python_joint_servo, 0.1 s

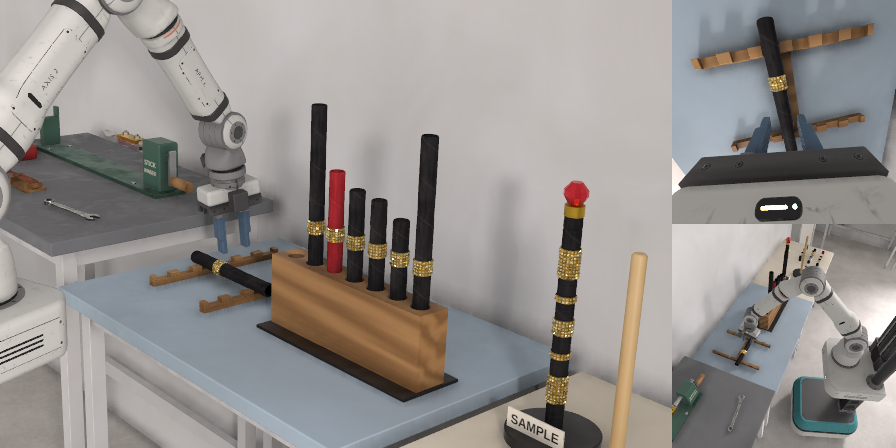R joints 7 39 104 -1 30 -73, 617 -75 91, 12 -2 -99, 91 -39 12, 37. Torso joints 488. Camera -929 -1235 720, 82 50 -29, 53 -85 3
arm.servo_j([0.131, 0.681, 1.813, -0.015, 0.528, -1.283])
arm.gripper.move(0.037)
torso.move(0.488)

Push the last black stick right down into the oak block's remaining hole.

arm.servo_j([0.114, 0.733, 1.716, -0.006, 0.663, -1.353])
